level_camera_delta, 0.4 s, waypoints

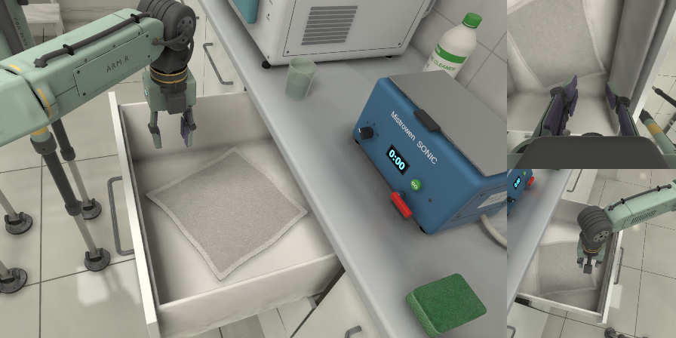R -97 516 519, 0 100 0, -90 0 -43, 48. Camera 1380, 11 75 65, 99 -14 0

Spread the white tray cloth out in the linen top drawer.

R564579399502466497497
